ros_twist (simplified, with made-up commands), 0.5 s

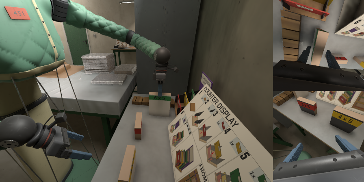R 416 -205 107, 54 45 -71, 72 -68 12, 110. L 685 181 159, 0 -11 -99, 1 -99 11, 52. Base. Camera 696 -494 500, -20 88 -44, 98 20 -4

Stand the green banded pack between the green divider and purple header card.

right_twist: {linear: {x: -0.001, y: 0.000, z: 0.000}, angular: {x: 0.00, y: 0.00, z: 0.00}}
right_gripper: {position: 0.110}
left_twist: {linear: {x: 0.000, y: 0.000, z: 0.000}, angular: {x: 0.00, y: 0.00, z: 0.00}}
left_gripper: {position: 0.026}
cmd_vel: {linear: {x: 0.000, y: 0.000}, angular: {z: 0.000}}
